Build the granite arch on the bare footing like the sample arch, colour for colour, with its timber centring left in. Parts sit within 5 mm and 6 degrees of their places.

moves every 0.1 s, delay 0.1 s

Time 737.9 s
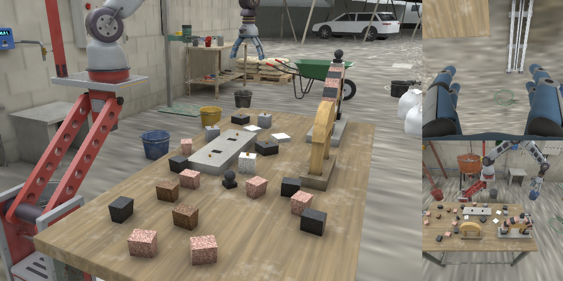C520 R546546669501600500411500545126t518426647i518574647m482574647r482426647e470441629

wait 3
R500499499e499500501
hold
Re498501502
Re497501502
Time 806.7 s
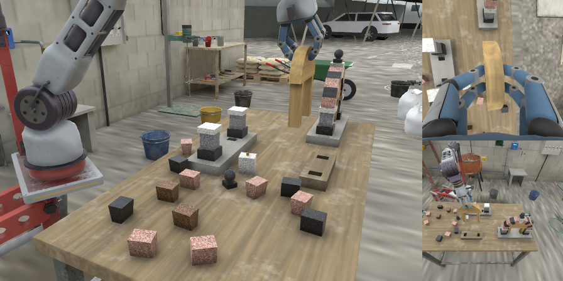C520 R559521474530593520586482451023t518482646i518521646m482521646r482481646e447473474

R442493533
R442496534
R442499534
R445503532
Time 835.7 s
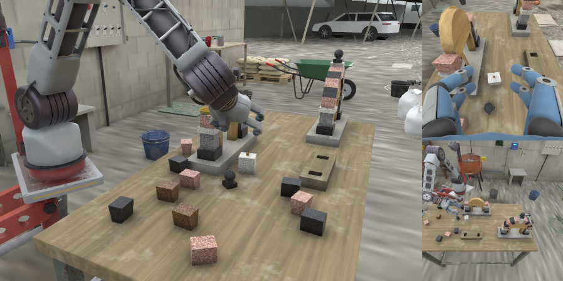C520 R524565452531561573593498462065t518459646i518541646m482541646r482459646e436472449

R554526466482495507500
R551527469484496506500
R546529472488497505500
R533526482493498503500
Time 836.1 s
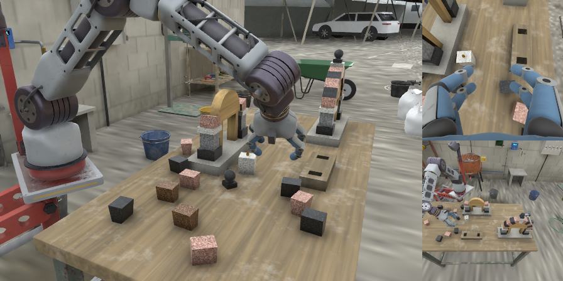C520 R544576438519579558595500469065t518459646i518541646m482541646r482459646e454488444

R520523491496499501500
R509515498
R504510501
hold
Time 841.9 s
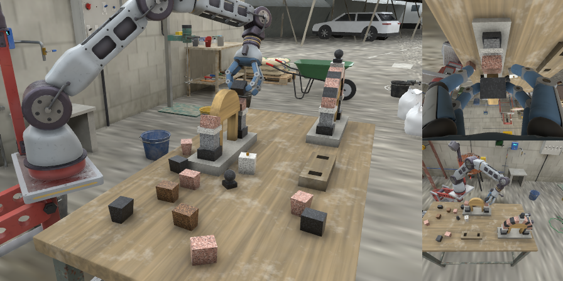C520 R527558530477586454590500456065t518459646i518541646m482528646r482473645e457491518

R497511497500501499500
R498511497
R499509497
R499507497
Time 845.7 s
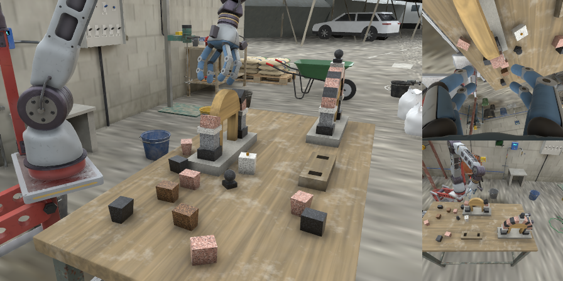C520 R503542488478593470564490423065t518459646i518541646m482541646r482459646e427462490

R468508442504523494500
R469511441503523494500
R470515442503523495500
R469518443503523496500
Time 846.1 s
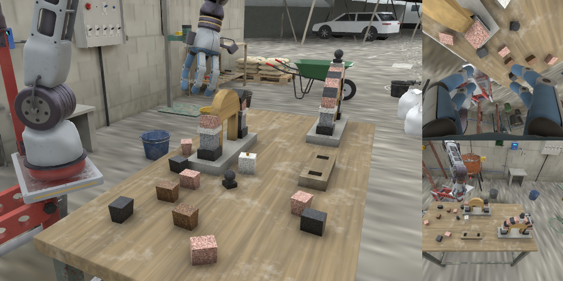C520 R490545464479596482535490407065t518459646i518541646m482541646r482459646e413457480

R470522445503524497500
R471525446503523498500
R472529447503523498500
R472533449503523499500
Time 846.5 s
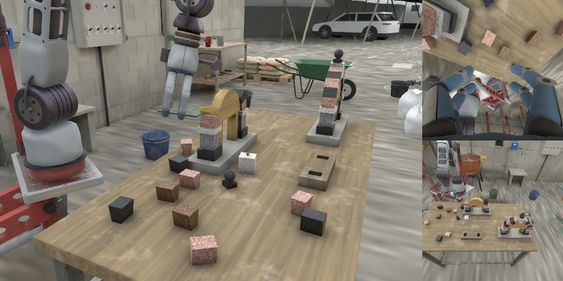C520 R478554442480598494503494400065t518459646i518541646m482541646r482459647e408456474

R473536451503521500500
R474539453503517500500
R476542456502513500500
R478542460501510500500
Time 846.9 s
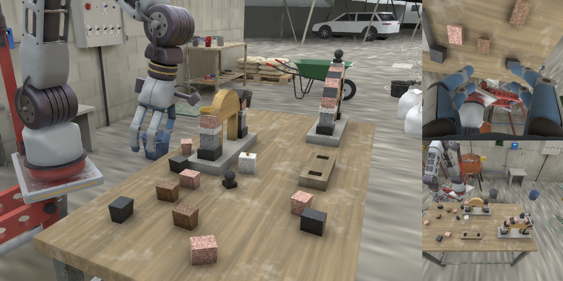C520 R467568422480598505474499404065t518459646i518541646m482541646r482459647e412458464

R483538470500506501500
R487531480
R493521489499501500500
R496513494
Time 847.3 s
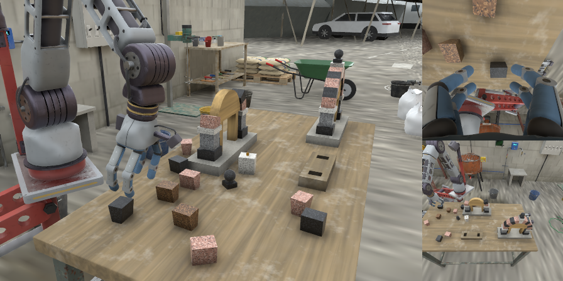C520 R460583409480598508464501407065t518459646i518541646m482541646r482459647e417462453

R499506499
hold
hold
hold
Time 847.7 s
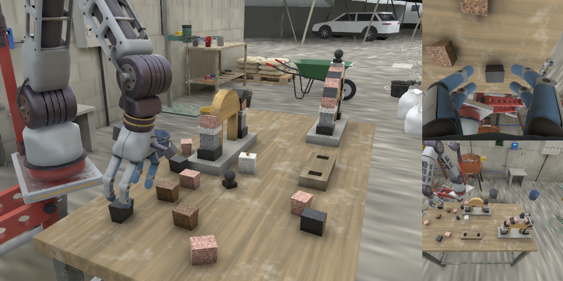C520 R459587408481598508463500407065t518459646i518541646m482541646r482459647e418463451

R498507499
R497514499500500499500
R496520499
R496521499
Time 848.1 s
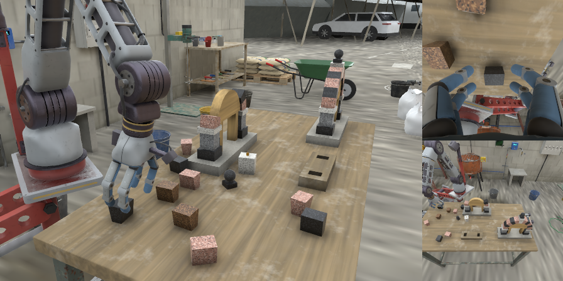C520 R458591408481598508464500407065t518459646i518541646m482541646r482459647e419464450

R497521500
R497518501
R499513501
R499508500
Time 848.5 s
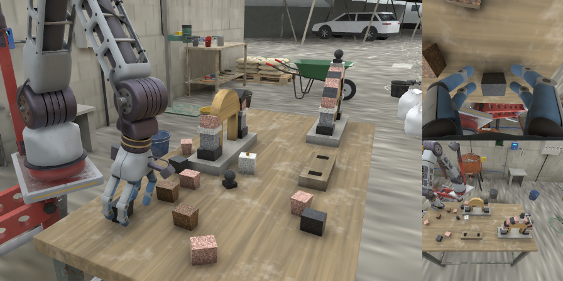C520 R457598408481598508464500407065t518459646i518541646m482541646r482459647e422466446

R500504500
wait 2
R500500500
hold
Rm500487500r500513500
Rm500486500r500514500
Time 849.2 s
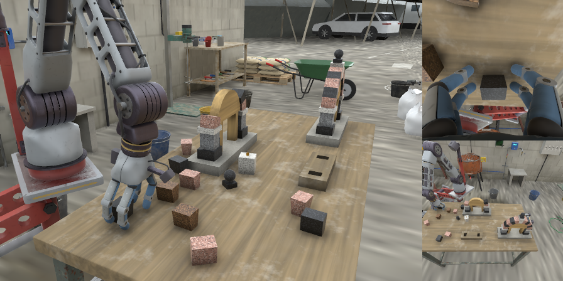C520 R457600408482598508464500407065t518459646i518541646m482541646r482459647e423467445

Rm500482497r500518497
Rm500483496r500517496
Rm500483495r500517495
Rm500483495r500517495
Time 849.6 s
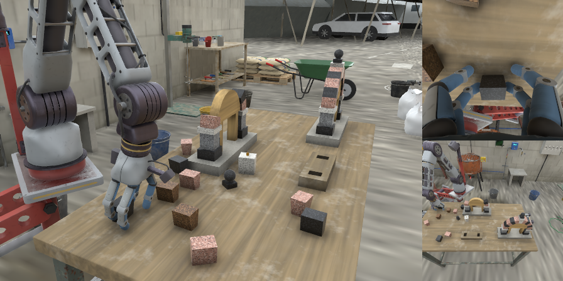C520 R457600408482598508464500407065t518459646i518541646m482529646r482472646e423467445

hold
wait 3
R500495500
R500489501
R503477505
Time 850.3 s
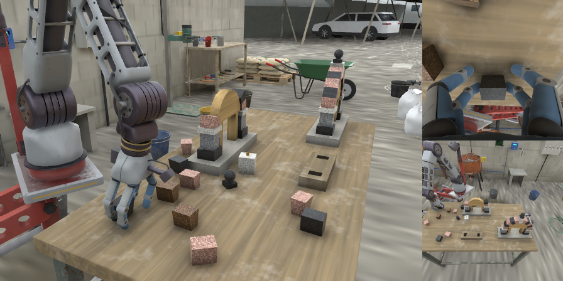C520 R457599408482598508464500407065t518459646i518541646m482528646r482472646e423467446

R506464509502498499500
R510450516505493496500
R513443521509488493500
R515444524513482489500
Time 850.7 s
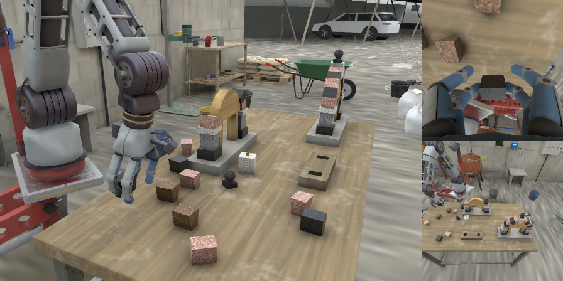C520 R460583412485598511469505405065t518459646i518541646m482528646r482472646e417462453

R516448524516477486500
R516451525517474482500
R518454527517474480500
R520459531516474478500
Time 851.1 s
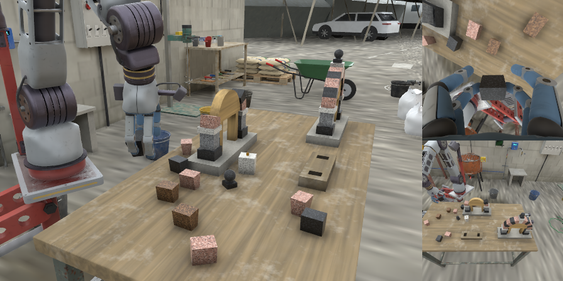C520 R466562423499596528504528404065t518459646i518541646m482528646r482472646e407457461

R523464535514474477500
R525471540513474475500
R528479543512475474500
R530488546511477473500
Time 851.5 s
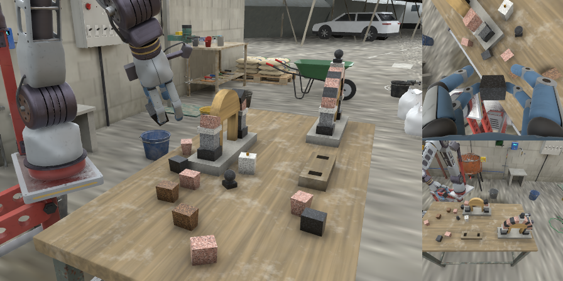C520 R476548438515587547548536420065t518459646i518541646m482528646r482472646e402456466

R530494548510478472500
R530499549509479471500
R531502549508481471500
R532506551506486475500
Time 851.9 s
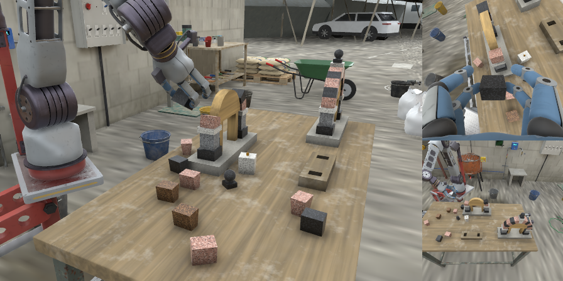C520 R489545458528571564580519443065t518459646i518541646m482528646r482472646e403456467

R531509550505490480500
R524512540503494488500
R516514526501497494500
R508512514
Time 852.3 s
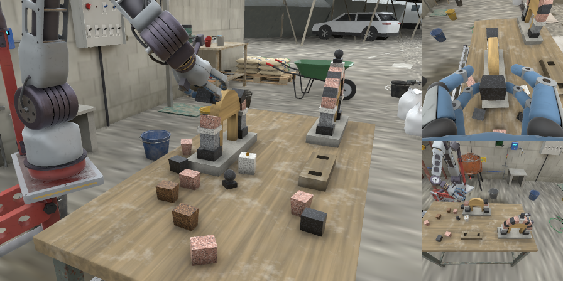C520 R500548476535560572590501455065t518459646i518541646m482528646r482472646e409457468

R504509507
hold
R501502500
hold
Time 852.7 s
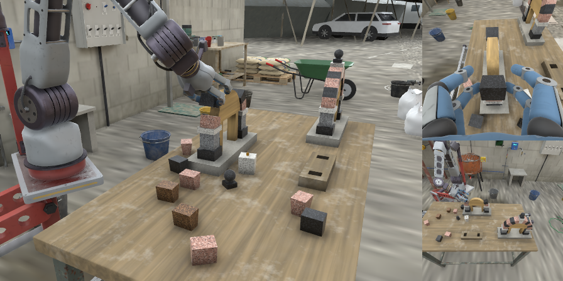C520 R502552479535560572590500456065t518459646i518541646m482528646r482472646e412457468

R500500500500500499500
hold
hold
hold
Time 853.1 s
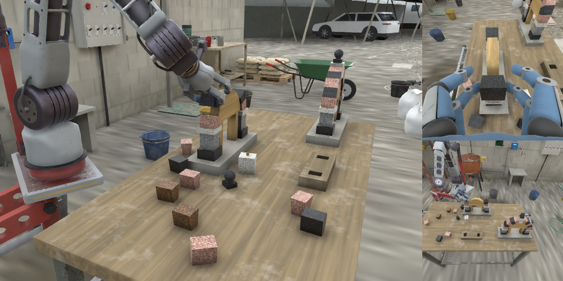C520 R502552479536560572590500456065t518459646i518541646m482528646r482472646e412457468

R501504501
R501508502
R501511503
R501511502
R502510502
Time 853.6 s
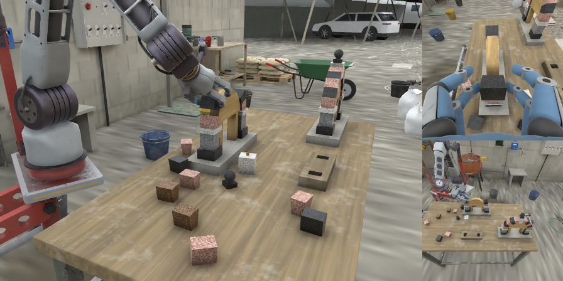C520 R502554480536559572590500456065t518459646i518541646m482528646r482472646e413458467

R501508503
R501506503
R501505502
R501504501
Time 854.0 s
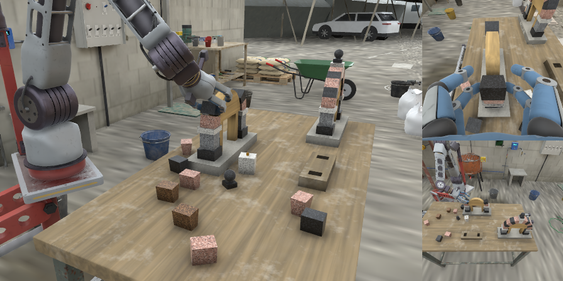C520 R503558481536559572590500456065t518459646i518541646m482528646r482472646e416459467

hold
R500501500
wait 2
Rm500514500r500486500
Rm500515500r500485500
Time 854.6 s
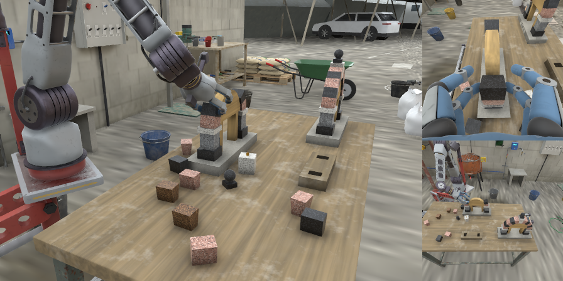C520 R503559481536560572590500456065t518459646i518541646m482528646r482472646e416459467

Rm500517501r500484501
R500500500501500500500m500512500r500488500
Rm500502500r500497500
Rm500498500r500501500
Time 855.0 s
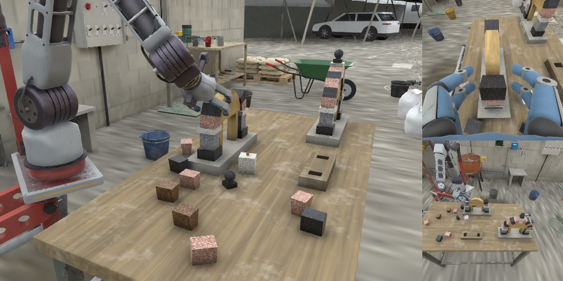C520 R503559481536559572590500456065t518459646i518541646m482545646r482456646e416459466

Rm500496500r500503500
Rr500503500
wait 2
R499497499m500499500
R498492496
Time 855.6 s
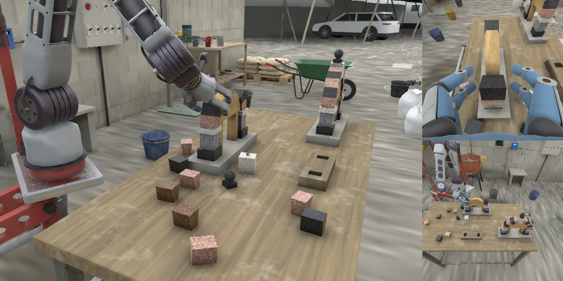C520 R503559481536559572590500456065t518459646i518541646m482542646r482459646e417459466

R496482492
R495477488
R493481485499500500500
R492494481497500501500
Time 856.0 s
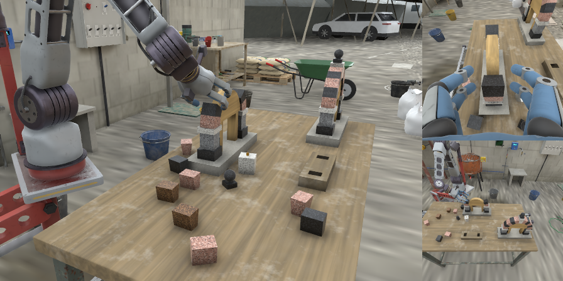C520 R501553478536559572590500456065t518459646i518541646m482541646r482459646e413458467

R489514473492500504500
R486532464486500508500
R484543458481500510500
R483546457478501511500
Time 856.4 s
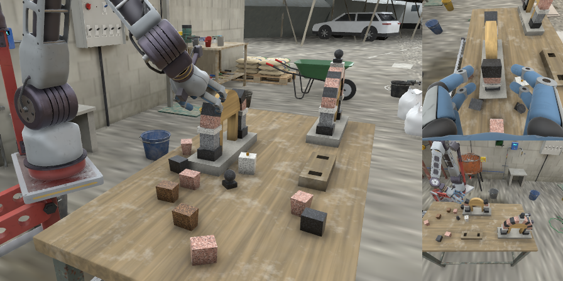C520 R497557467533568566590500456065t518459646i518541646m482541646r482459646e412458465

R484546459478501511500
R485545463479501511500
R490539474485501507500
R495531487492500504500
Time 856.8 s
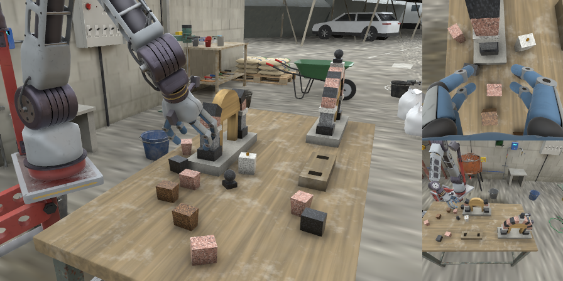C520 R490576450522588543589500454065t518459646i518541646m482541646r482459646e416460462

R498521496497500502500
R500513500498500501500
hold
R501502500
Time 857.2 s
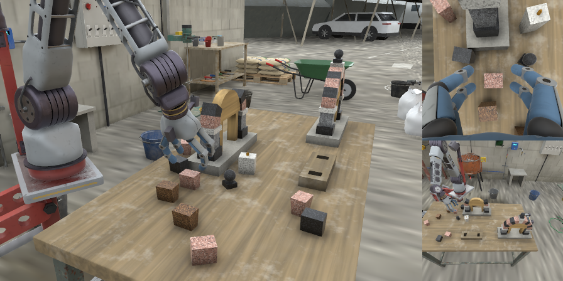C520 R489585447518591537589500454065t518459646i518541646m482541646r482459646e420462459

hold
hold
hold
R500506501
R500512502
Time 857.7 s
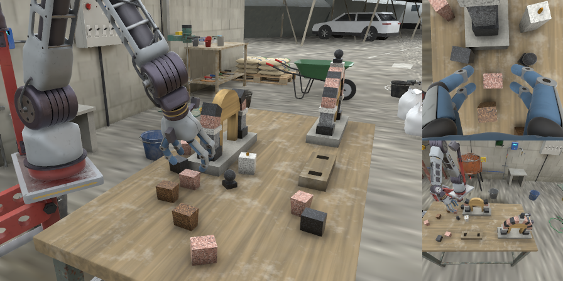C520 R489586447519591536589500454065t518459646i518541646m482541646r482459646e420462459

R501518503
R501518503500500499500
R501518503
R500515503
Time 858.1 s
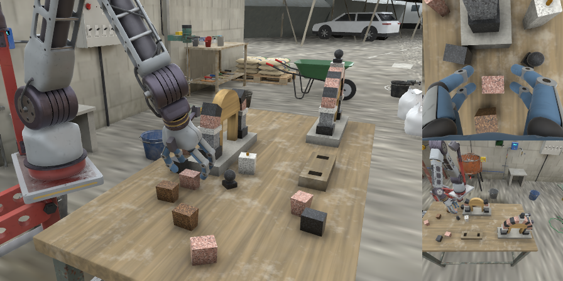C520 R489593448519591536589499454065t518459646i518541646m482541646r482459646e424464458

R501512502
R501507502
hold
hold
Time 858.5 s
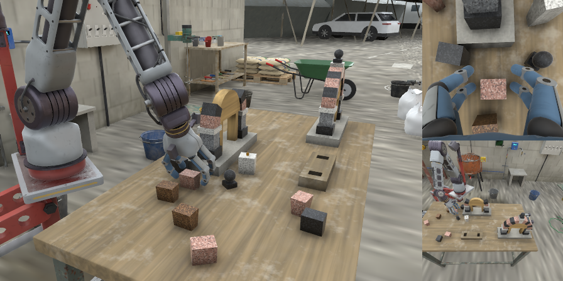C520 R490597449519591536589499454065t518459646i518541646m482541646r482459646e427465456

hold
Rm500488501r500513501
Rr500512501
Rm500482497r500518497
Rm500483496r500517496
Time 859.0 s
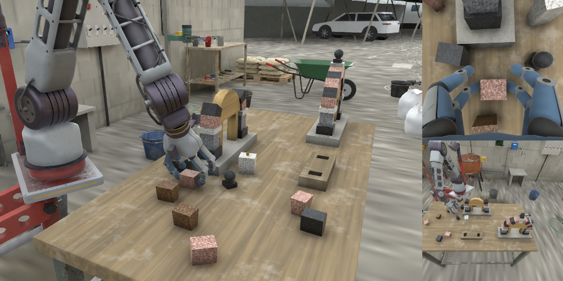C520 R490597449519591536589499454065t518459646i518541646m482532647r482469647e427465456

Rm500483495r500517495
Rm500483495r500517495
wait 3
R500496500
R500491500
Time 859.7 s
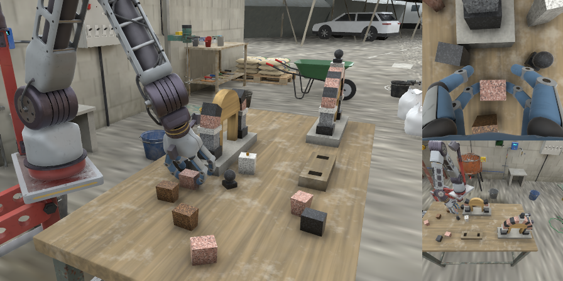C520 R490597449519591536589499454065t518459646i518541646m482528646r482472646e428465456

R501479501
R502467503502500500500
R503451506506500497500
R503442509512500494500
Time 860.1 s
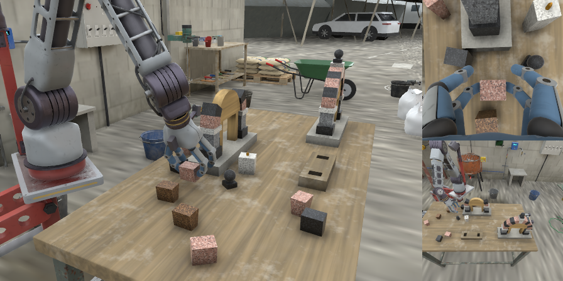C520 R490590449519591537589500454065t518459646i518541646m482528646r482472646e423463459

R504436511518500491500
R506438512522499490500
R506439513524499488500
R507441516525499488500
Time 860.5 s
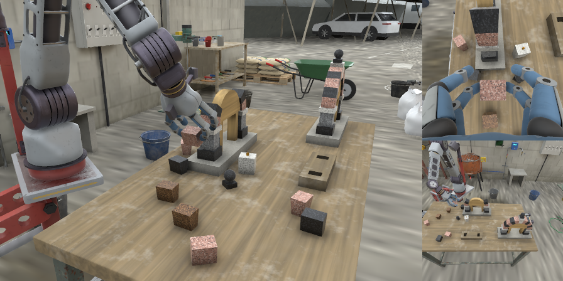C520 R492565454528578555589500454065t518459646i518541646m482528646r482472646e412458462

R509446520524500488500
R512456526522500489500
R514471533520500490500
R516486539518499492500
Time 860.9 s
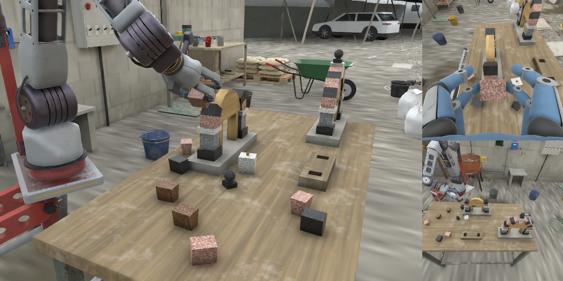C520 R495543463539552576589500455065t518459646i518541646m482528646r482472646e409458463

R517499541514499494500
R515507538510500495500
R510512527506501497500
R506514515
